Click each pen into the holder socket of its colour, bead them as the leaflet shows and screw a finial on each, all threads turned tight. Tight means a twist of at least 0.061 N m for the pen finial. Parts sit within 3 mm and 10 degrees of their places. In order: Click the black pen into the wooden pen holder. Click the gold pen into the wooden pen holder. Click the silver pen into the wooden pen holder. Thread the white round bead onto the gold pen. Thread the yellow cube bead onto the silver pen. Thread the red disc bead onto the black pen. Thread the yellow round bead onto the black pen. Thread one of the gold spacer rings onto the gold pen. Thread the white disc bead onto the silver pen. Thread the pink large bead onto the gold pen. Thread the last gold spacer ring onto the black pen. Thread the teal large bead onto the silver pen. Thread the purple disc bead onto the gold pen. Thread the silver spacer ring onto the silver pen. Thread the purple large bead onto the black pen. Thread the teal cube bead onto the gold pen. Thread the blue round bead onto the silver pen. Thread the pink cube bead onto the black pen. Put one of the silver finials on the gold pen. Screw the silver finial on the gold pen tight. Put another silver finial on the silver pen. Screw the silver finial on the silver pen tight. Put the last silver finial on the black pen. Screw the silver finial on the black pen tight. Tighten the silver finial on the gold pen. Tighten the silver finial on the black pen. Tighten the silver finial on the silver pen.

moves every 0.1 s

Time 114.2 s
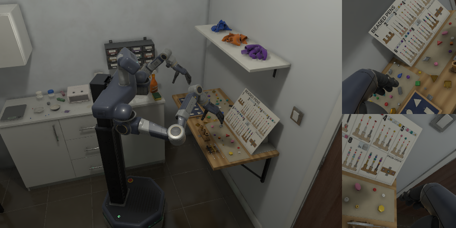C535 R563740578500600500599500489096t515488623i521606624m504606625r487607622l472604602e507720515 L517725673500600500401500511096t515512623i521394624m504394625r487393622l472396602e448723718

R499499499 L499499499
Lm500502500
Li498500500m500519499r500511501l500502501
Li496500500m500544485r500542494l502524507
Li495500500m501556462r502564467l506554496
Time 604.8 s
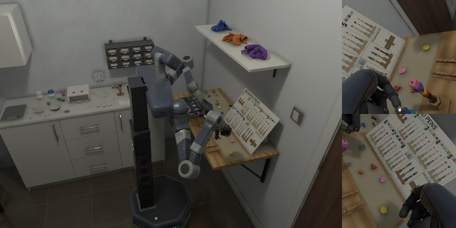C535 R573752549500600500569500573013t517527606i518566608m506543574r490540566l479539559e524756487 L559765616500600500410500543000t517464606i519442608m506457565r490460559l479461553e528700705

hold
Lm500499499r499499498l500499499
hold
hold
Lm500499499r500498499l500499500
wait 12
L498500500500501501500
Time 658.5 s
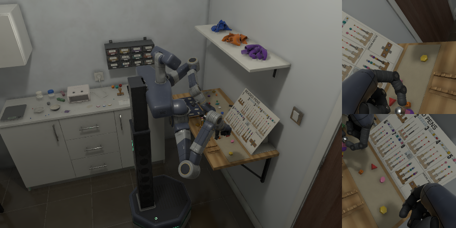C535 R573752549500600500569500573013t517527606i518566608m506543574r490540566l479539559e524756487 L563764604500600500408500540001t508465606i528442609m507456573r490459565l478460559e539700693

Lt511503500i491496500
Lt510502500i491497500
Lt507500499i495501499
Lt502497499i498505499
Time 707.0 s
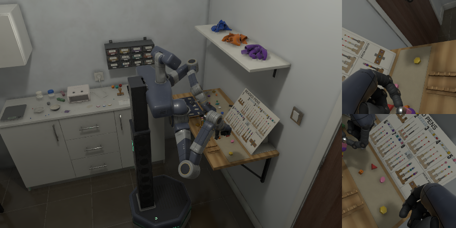C535 R573752549500600500569500573013t517527606i518566608m506543574r490540566l479539559e524756487 L563765605500600501415500553000t514464606i522443608m506456570r490459563l479459556e537704697

Lt498503500i502496500
Lt500502500i500497500
Lt503502500i497498500
Lt505501500i495499500
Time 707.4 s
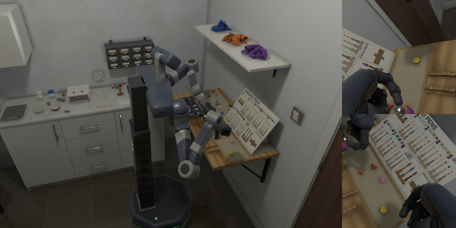C535 R573752549500600500569500573013t517527606i518566608m506543574r490540566l479539559e524756487 L563765605500600501415499553004t514467606i522439608m506456570r490459563l479459556e537704697

Lt506501500
Lt504499499i498502499
Lt501496498i500506498
Lt500492498i501509497
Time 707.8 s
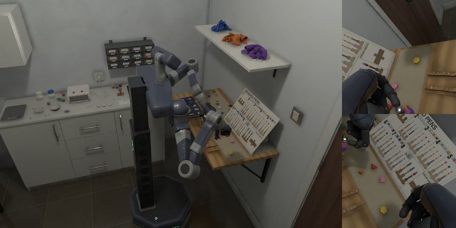C535 R573752549500600500569500573013t517527606i518566608m506543574r490540566l479539559e524756487 L563765605500600501415500553003t519467605i518440607m506456570r490459563l479459556e537704697

Lt498492498i501509497
hold
Lt499494498
hold
hold
Lt499494497i502508496
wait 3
Lt499501500i501501500
Lt499502500i501498500
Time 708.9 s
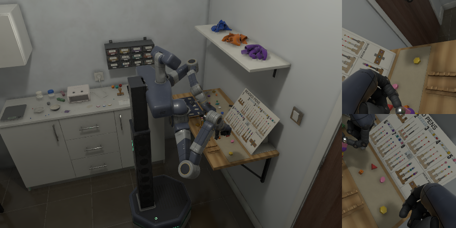C535 R573752549500600500569500573013t517527606i518566608m506543574r490540566l479539559e524756487 L563765605500600501415500553000t518465606i519442608m506456570r490459563l479459556e537704697

Lt499503500i501496500
hold
Lt501501500i499498500
Lt502501500i498499500
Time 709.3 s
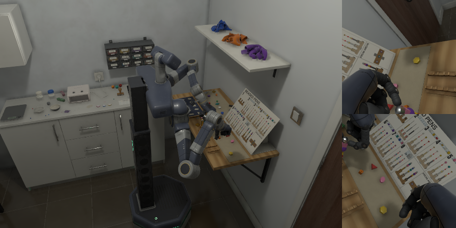C535 R573752549500600500569500573013t517527606i518566608m506543574r490540566l479539559e524756487 L563765605500600501415499553005t517468606i520438608m506456570r490459563l479459556e537704697

hold
Lt502499499i499501499
Lt501497499i500505499
Lt500493498i501509497
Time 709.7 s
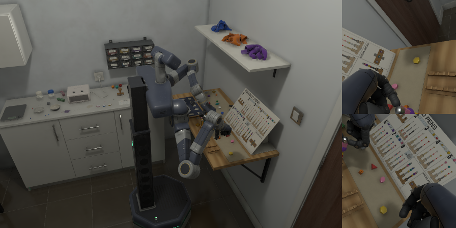C535 R573752549500600500569500573013t517527606i518566608m506543574r490540566l479539559e524756487 L563765605500600501415500553003t519466605i518441607m506456570r490459563l479459556e537704697

Lt500492498i501510497
Lt498493498
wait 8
Lt500496498i501505497
Lt500500499i500500499
Lt500503500i500496500
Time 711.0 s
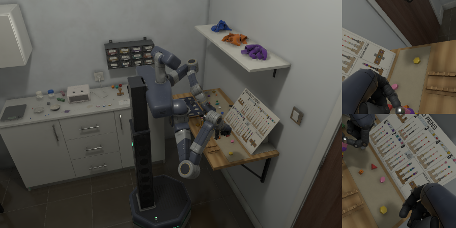C535 R573752549500600500569500573013t517527606i518566608m506543574r490540566l479539559e524756487 L563765605500600501415500553001t518465605i518442608m506456570r490459563l479459556e537704697

hold
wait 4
Lt500501500i500499500m500500502r500500501
Lt500502501m500500504r500500502l500501503
Lm500500504l500502503
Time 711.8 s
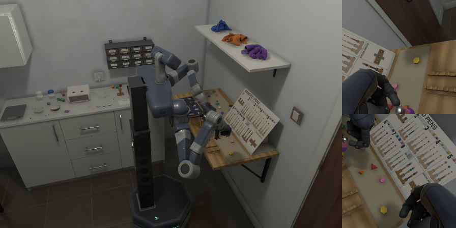C535 R573752549500600500569500573013t517527606i518566608m506543574r490540566l479539559e524756487 L563765605500600501415500553006t518468606i518438608m506457572r490459563l479460556e537704697

Lt500495501i500505500r500501503l500501503
Lt500495500
Li500505500
Lt500502499i500501499
Lt500500498i501503498m500500499r500500499
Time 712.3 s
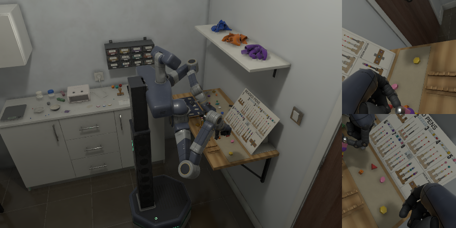C535 R573752549500600500569500573013t517527606i518566608m506543574r490540566l479539559e524756487 L563765605500600501415500553003t518467607i518441608m506457574r490460566l479461559e537704697

Lt500497497i501505497m500500497r500500497l500500498
Lt500496498l501500497
Lt501495499i501505498m500500497r500500497
Li501505498m500500497r500500497l501499497
Lm500500497r500500497
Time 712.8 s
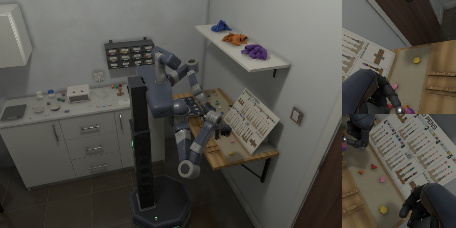C535 R573752549500600500569500573013t517527606i518566608m506543574r490540566l479539559e524756487 L563765605500600501415500553001t518465606i519443608m506457570r490460562l479461556e537704697

Lt500496498m500500497r500500497l500500498
Li501506497m500500497r500500497l500500498
Lm500500497l500500498
Lm500500497r500499497l500499498
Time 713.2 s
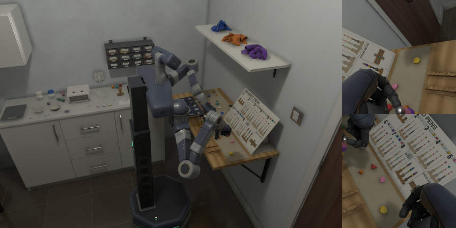C535 R573752549500600500569500573013t517527606i518566608m506543574r490540566l479539559e524756487 L563765605500600501415500553001t518465606i519443608m506456566r491460559l479460553e537704697

hold
Lm500499498l500499498
Lr499499499
hold
hold
Lm500499499r500498499l500499500
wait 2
Li501503498m500501501r500501501l500501501
Lt500501500i500497500m500501503r500501502
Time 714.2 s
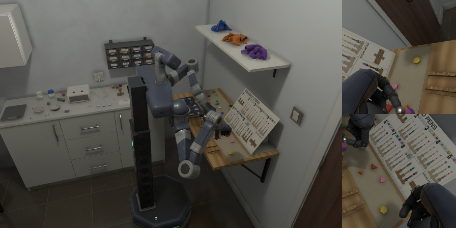C535 R573752549500600500569500573013t517527606i518566608m506543574r490540566l479539559e524756487 L563765605500600501415500553002t518465606i519443608m506455563r490457556l478458551e537704697

Lt500502500i500495500r500501503l501501502
Lm500500503
Lt501502500i499498500m500500502r500501502l501500502
Lm500500502r500501502
Lt501500500i499501500m500500502l500500502
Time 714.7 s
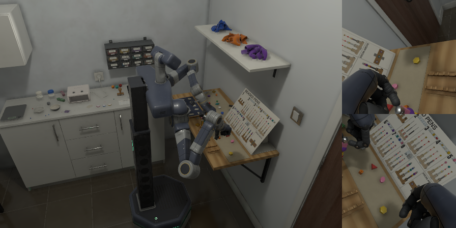C535 R573752549500600500569500573013t517527606i518566608m506543574r490540566l479539559e524756487 L563765605500600501415500553006t518468606i518438608m506456567r490459560l479459554e537704697

Lt501498499i500503499
Lt500495498i501507498r500500501
Lt500492498i501510498m500500501
Lt499493498i502509498r500500501
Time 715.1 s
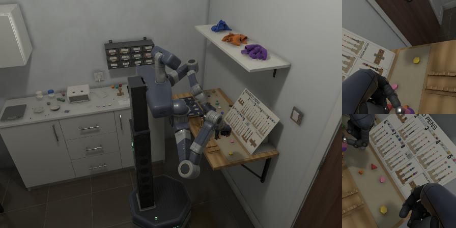C535 R573752549500600500569500573013t517527606i518566608m506543574r490540566l479539559e524756487 L563765605500600501415500553001t519465605i518442608m506456568r490459561l478459555e537704697

Lt499493498m500500501
Lt498493497
Ll500501501
Lt497493497i502508496r500500501
Lt497492497m500500501
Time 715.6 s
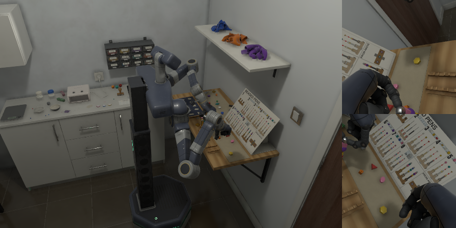C535 R573752549500600500569500573013t517527606i518566608m506543574r490540566l479539559e524756487 L563764605500600501415500553000t516464606i521443608m506456569r490459562l478460556e537704697

Li502509496
Lt498491497
hold
Lt496498500i502502500
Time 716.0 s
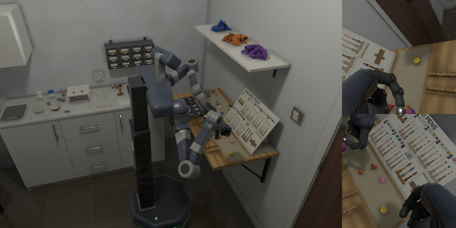C535 R573752549500600500569500573013t517527606i518566608m506543574r490540566l479539559e524756487 L563764605500600501415500553000t512463606i524444608m506456570r490459562l478460556e537704697

Lt495501499i503499499
Lt495502499i504498499
Lt499503499i501497499
Lt504503500i497496500
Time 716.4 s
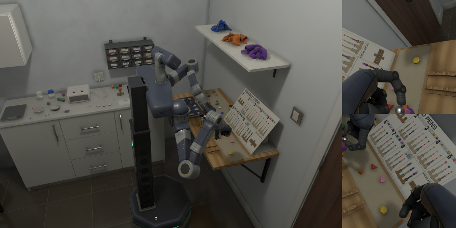C535 R573752549500600500569500573013t517527606i518566608m506543574r490540566l479539559e524756487 L563765605500600501415499553001t508465605i528442607m506456570r490459562l478460556e537704697

Lt509503500i492496500
Lt510502500i491497500
Lt507500500i494500500
Lt503497499i498505499
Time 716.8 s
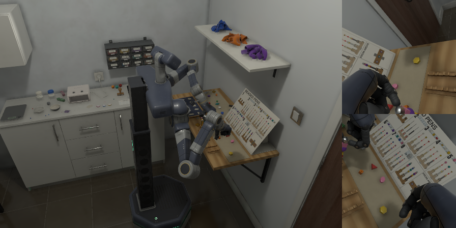C535 R573752549500600500569500573013t517527606i518566608m506543574r490540566l479539559e524756487 L563765605500600501415500553004t519467605i518439608m506456570r490459562l478460556e537704697

Lt501493499i501509498
Lt500492498i501510497
Lt499493498
Li501507497
Lt498493497i502508496
Lt498493497i503508496
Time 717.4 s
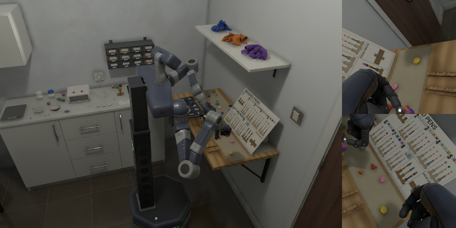C535 R573752549500600500569500573013t517527606i518566608m506543574r490540566l479539559e524756487 L563765605500600501415500553000t518464606i518442608m506456570r490459562l478460556e537704697

Lt497492497
Lt497492497i503509496
hold
Lt499492497i500509496
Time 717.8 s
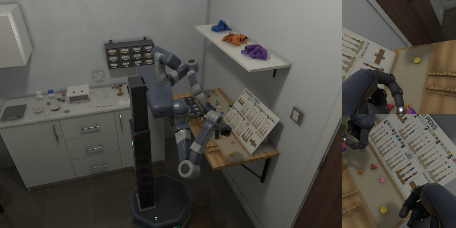C535 R573752549500600500569500573013t517527606i518566608m506543574r490540566l479539559e524756487 L563765605500600501415500553000t514463606i525444608m506456570r490459562l478460556e537704697

hold
Lt496500500i502500500
Lt495502499i503497499
Lt496502499
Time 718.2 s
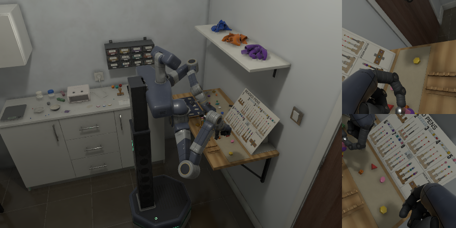C535 R573752549500600500569500573013t517527606i518566608m506543574r490540566l479539559e524756487 L563765605500600501415499553000t510463606i527444608m506456570r490459562l478460556e537704697

Lt502503500i499496500
Lt507503500i494496500
Lt510503500i491496500
Lt508501500i492499500
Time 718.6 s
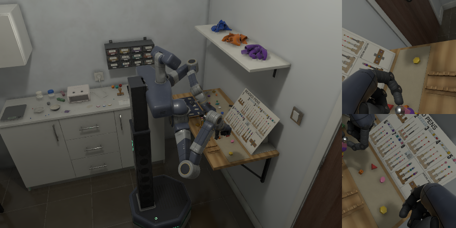C535 R573752549500600500569500573013t517527606i518566608m506543574r490540566l479539559e524756487 L563765605500600501415499553005t514467605i523439608m506456570r490459562l478460556e537704697

Lt505498499i496503499
Lt502494498i500508498
Lt500492498i501510498
Lt499493498i501508498
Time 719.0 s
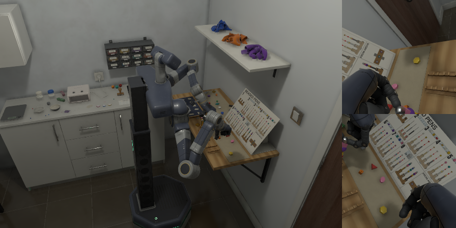C535 R573752549500600500569500573013t517527606i518566608m506543574r490540566l479539559e524756487 L563765605500600501415500553001t519465605i519442607m506456570r490459562l478460556e537704697

hold
Lt499493497
hold
Lt499493497i502507496
hold
Lt498493497
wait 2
Lt499501500i501500500
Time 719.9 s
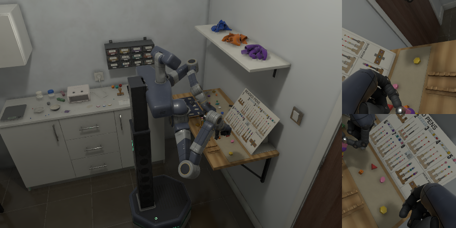C535 R573752549500600500569500573013t517527606i518566608m506543574r490540566l479539559e524756487 L563765605500600501415500553000t516464606i520442608m506456570r490459562l478460556e537704697

Lt499502500i502497500
Lt499503500i502496500
Lt500502500i500497500
Lt502502500i498498500
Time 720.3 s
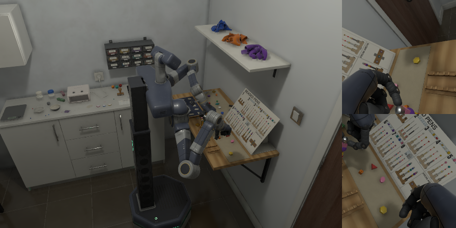C535 R573752549500600500569500573013t517527606i518566608m506543574r490540566l479539559e524756487 L563765605500600501415499553005t515467606i521439608m506456570r490459562l478460556e537704697

Lt503501500i497499500
Lt503501500
Lt502498499i499502499
Lt501495498i500506498
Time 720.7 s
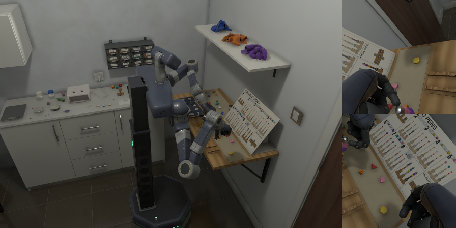C535 R573752549500600500569500573013t517527606i518566608m506543574r490540566l479539559e524756487 L563765605500600501415500553006t518468606i519438608m506456570r490459562l478460556e537704697

Lt501492497i501510497
Lt499492498i501509498
hold
Li501507497
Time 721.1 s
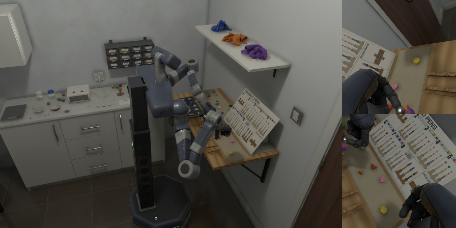C535 R573752549500600500569500573013t517527606i518566608m506543574r490540566l479539559e524756487 L563764605500600501415500553001t518465606i518442608m506456570r490459562l478460556e537704697

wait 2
Lt499494497
hold
Li502507497
hold
Lt500501500i501501500
Li501498500
Lt500503499i501496499
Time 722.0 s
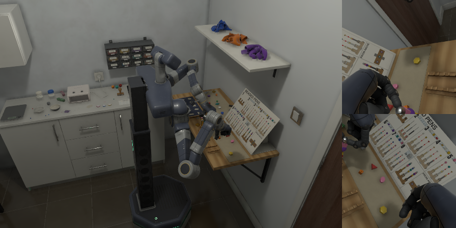C535 R573752549500600500569500573013t517527606i518566608m506543574r490540566l479539559e524756487 L563765605500600501415500553002t517466606i520441608m506456570r490459562l478460556e537704697

Li500496499
hold
Lt501501500i498499500
Lt502500500
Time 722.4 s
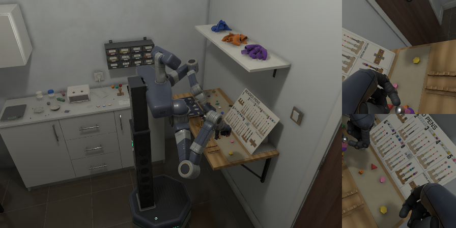C535 R573752549500600500569500573013t517527606i518566608m506543574r490540566l479539559e524756487 L563765605500600501415500553006t518468605i519438607m506456570r490459562l478460556e537704697

Lt502499500i499501500
Lt501497499i500505499
Lt500493499i501509498
Lt500492498i501510498
Lt498493499i501508498
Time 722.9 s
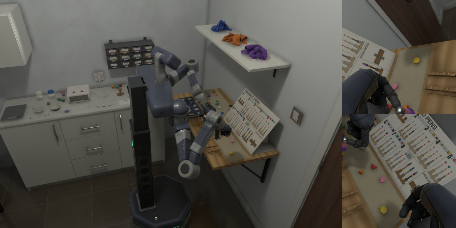C535 R573752549500600500569500573013t517527606i518566608m506543574r490540566l479539559e524756487 L563765605500600501415500553001t519465605i518442607m506456570r490459562l478460556e537704697

hold
hold
Lt499494497
hold
hold
Li502507496
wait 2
Lt501496497i501505497
Lt500499499i500500499
Lt500503500i500496500
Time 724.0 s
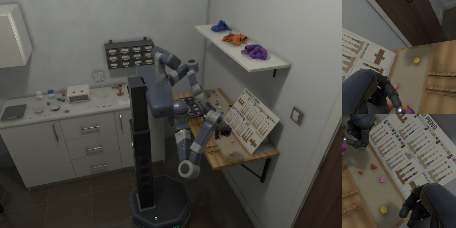C535 R573752549500600500569500573013t517527606i518566608m506543574r490540566l479539559e524756487 L563765605500600501415500553001t518465605i519442608m506456570r490459562l478460556e537704697

Li500496500
hold
Lt500501500
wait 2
Li499499500m500500502r500500501
Lt499502501i498498500m500501504r500500502l500500502
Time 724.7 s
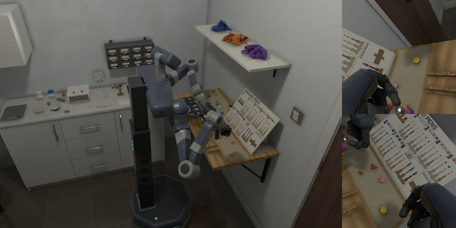C535 R573752549500600500569500573013t517527606i518566608m506543574r490540566l479539559e524756487 L563765605500600501415500553006t518468606i519438608m506456571r490459563l478460556e537704697

hold
Lt500496501i500505500r500500503l501501503
Li500505500
Li500505500
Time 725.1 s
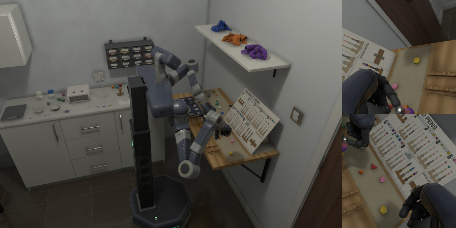C535 R573752549500600500569500573013t517527606i518566608m506543574r490540566l479539559e524756487 L563765605500600501415500553002t518465607i518441608m506457574r490459566l479461559e537704697

Lt500501500i501505500
Lt500501498i501503498
Lt500497497i501504497m500500498r500500497l500499498
Lt501494496i501505496m500500497l500500497
Lm500500497
Lt501494498i501506497m500500497r500500497l501500498
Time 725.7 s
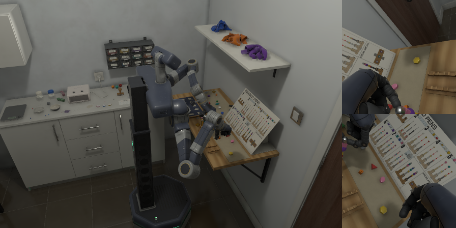C535 R573752549500600500569500573013t517527606i518566608m506543574r490540566l479539559e524756487 L563765605500600501415500553001t518465605i519443607m506457571r490460563l479461557e537704697

Lm500500497l501499498
Li501507497m500500497r500500497l501499498
Lm500500497r499500497l500500498
hold
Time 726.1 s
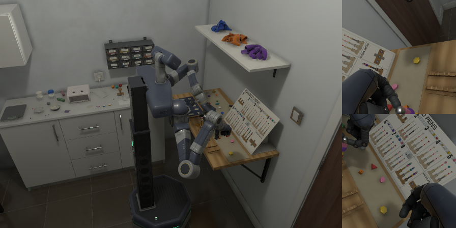C535 R573752549500600500569500573013t517527606i518566608m506543574r490540566l479539559e524756487 L563765605500600501415500553000t518465606i518443608m507457567r490460560l479460554e537704697

Lm500500497r500499497l500500498
hold
hold
Lm500499498r499499498l500499499
hold
hold
Lm500499499r500499499l500499499
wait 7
Li501504498m500500501r500500501l500500501
Lt500501500i500497500m500500502r500501502
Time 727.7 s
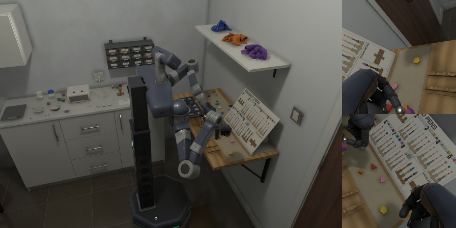C535 R573752549500600500569500573013t517527606i518566608m506543574r490540566l479539559e524756487 L563765605500600501415500553001t518465606i518443608m507455563r490457556l478458551e537704697

L498500501t500503500i500495500m500500503l500501502
Lt501503500r500501502l501501502
Li499498500m500500502r500500502
L499499501m500500502r500500502l501500502
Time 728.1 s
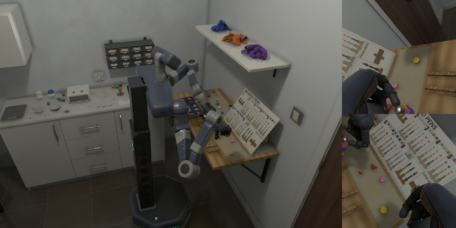C535 R573752549500600500569500573013t517527606i518566608m506543574r490540566l479539559e524756487 L563765605500600501415500553006t519468606i518438608m506455566r490459559l478459554e537704697

Lt501500500i500501500r500500502
Lt501497499i501503499m500500502
Lt500493498i501508498l500500501
Lt500490497i502511497r500500501
Lt498491497i501510496
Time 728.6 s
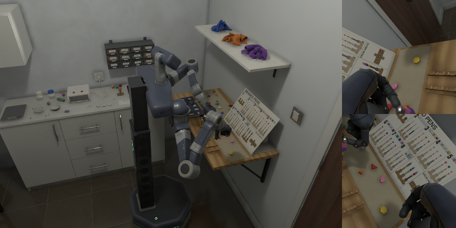C535 R573752549500600500569500573013t517527606i518566608m506543574r490540566l479539559e524756487 L563765605500600501415500553001t519465605i519442608m507455568r490459561l478459555e537704697

Lm500500501
Li502509496
Lt498492496
Lt498491496i503510495
Lt497491496
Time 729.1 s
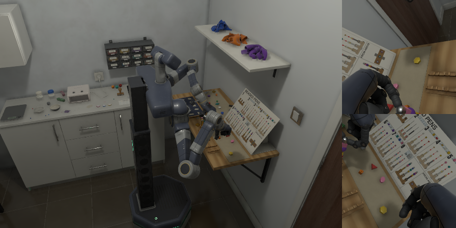C535 R573752549500600500569500573013t517527606i518566608m506543574r490540566l479539559e524756487 L563764605500600501415500553000t517464606i521442609m507455569r490459561l478459555e537704697

Lt498490496
Lt498490496i500511495r500500501l500500501
hold
Lt496499499i502503499
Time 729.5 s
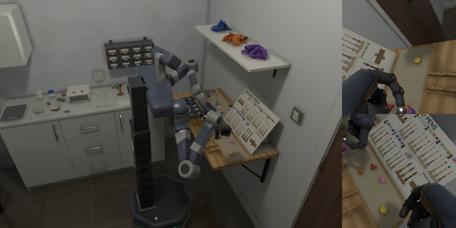C535 R573752549500600500569500573013t517527606i518566608m506543574r490540566l479539559e524756487 L563764605500600501415500552000t513463606i525444609m507455569r490459562l478459556e537704697

Lt495502499i503500499
Lt495502499i503498499
Lt499503500i501497500
L499499501499500500500t504503500i496496500
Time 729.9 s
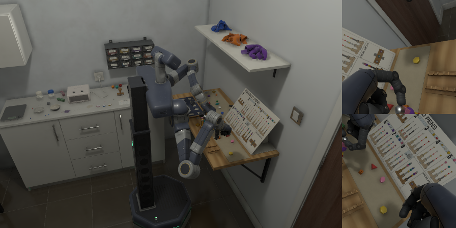C535 R573752549500600500569500573013t517527606i518566608m506543574r490540566l479539559e524756487 L563765605500600501415499553002t509465605i527442608m507455569r490459562l478459556e537704697

L499499501t509503500i492496500
Lt510502500i491497500
Lt507500500i495500500
Lt503496499i499506498
